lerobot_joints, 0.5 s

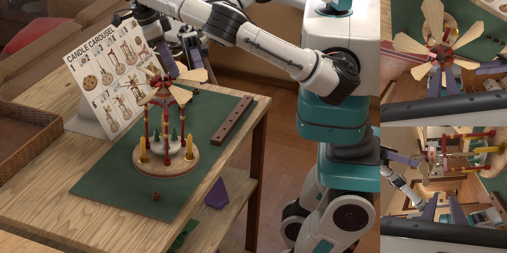R joints 88 40 -117 77 10 76 164, 432 -45 218, -36 93 -4, -18 -11 -98, 32. L joints 121 13 -121 56 -36 104 53, 481 112 305, -36 -10 -93, 28 -96 -1, 11. Torso joints 363. Base. Camera 119 1633 1109, 17 -83 -53, -98 -20 0
{"right_j1.pos": 87.9, "right_j2.pos": 39.9, "right_j3.pos": -117.2, "right_j4.pos": 77.0, "right_j5.pos": 10.4, "right_j6.pos": 75.7, "right_j7.pos": 163.8, "right_grip.pos": 25, "left_j1.pos": 120.5, "left_j2.pos": 13.3, "left_j3.pos": -120.6, "left_j4.pos": 56.1, "left_j5.pos": -35.8, "left_j6.pos": 103.7, "left_j7.pos": 53.2, "left_grip.pos": 9, "t1.pos": 362.8, "forward.pos": 0.0, "left.pos": 0.0, "turn_left.pos": 0.0}

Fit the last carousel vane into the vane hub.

{"right_j1.pos": 87.9, "right_j2.pos": 39.9, "right_j3.pos": -117.2, "right_j4.pos": 77.0, "right_j5.pos": 10.4, "right_j6.pos": 75.7, "right_j7.pos": 163.8, "right_grip.pos": 25, "left_j1.pos": 119.9, "left_j2.pos": 14.0, "left_j3.pos": -120.8, "left_j4.pos": 58.0, "left_j5.pos": -36.3, "left_j6.pos": 102.0, "left_j7.pos": 53.6, "left_grip.pos": 6, "t1.pos": 362.8, "forward.pos": 0.0, "left.pos": 0.0, "turn_left.pos": 0.0}
